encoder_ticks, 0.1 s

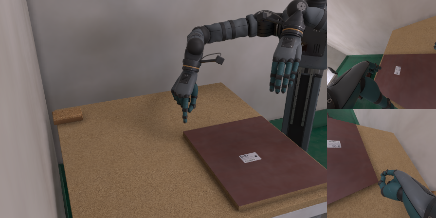R joints 73 60 -65 84 69 -74 30, 524 -325 83, -17 7 -98, 98 -13 -17, 0, tips 33 78 95, 29 109 122, 6 41 64, -10 38 59, -22 37 55. L joints 99 7 -70 80 -121 99 -114, 512 -43 238, 0 0 -100, -100 0 0, 96, tips 15 12 123, 21 -106 124, 4 -106 125, -13 -107 122, -28 -104 102. Torso joints 651. Camera 1586 99 696, -79 -39 -47, -44 90 -2
2879,2734,1311,3006,2834,1201,2394,0,33,78,95,29,109,122,6,41,64,-10,38,59,-22,37,55,3170,2126,1248,2963,672,3178,751,96,15,12,123,21,-106,124,4,-106,125,-13,-107,122,-28,-104,102,651

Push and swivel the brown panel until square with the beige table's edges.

2877,2817,1333,3153,2812,1194,2452,0,33,78,95,29,109,122,6,41,64,-10,38,59,-22,37,55,3170,2127,1248,2962,672,3177,750,96,15,12,123,21,-106,124,4,-106,125,-13,-107,122,-28,-104,102,651
